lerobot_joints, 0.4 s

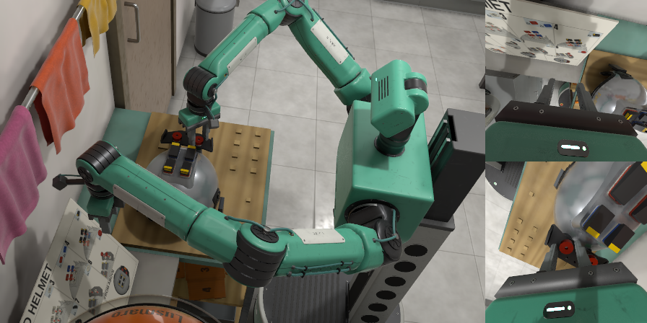R joints 129 19 -118 94 -53 76 107, 564 -46 251, -1 1 -100, 71 71 0, 35. L joints 126 33 -124 65 -58 92 26, 704 317 312, 0 0 -100, 4 -100 0, 45. Torso joints 505. Base. Camera 388 966 1350, 3 -66 -75, -98 -15 10
{"right_j1.pos": 128.9, "right_j2.pos": 18.5, "right_j3.pos": -118.4, "right_j4.pos": 94.4, "right_j5.pos": -52.9, "right_j6.pos": 75.6, "right_j7.pos": 106.8, "right_grip.pos": 32, "left_j1.pos": 126.4, "left_j2.pos": 32.5, "left_j3.pos": -124.5, "left_j4.pos": 65.3, "left_j5.pos": -57.6, "left_j6.pos": 91.9, "left_j7.pos": 26.4, "left_grip.pos": 41, "t1.pos": 504.7, "forward.pos": 0.0, "left.pos": 0.0, "turn_left.pos": 0.0}

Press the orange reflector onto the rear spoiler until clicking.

{"right_j1.pos": 129.6, "right_j2.pos": 18.4, "right_j3.pos": -115.9, "right_j4.pos": 92.8, "right_j5.pos": -52.1, "right_j6.pos": 79.1, "right_j7.pos": 100.9, "right_grip.pos": 32, "left_j1.pos": 126.3, "left_j2.pos": 32.5, "left_j3.pos": -124.5, "left_j4.pos": 65.3, "left_j5.pos": -57.6, "left_j6.pos": 91.9, "left_j7.pos": 26.3, "left_grip.pos": 41, "t1.pos": 504.7, "forward.pos": 0.0, "left.pos": -0.1, "turn_left.pos": 0.0}
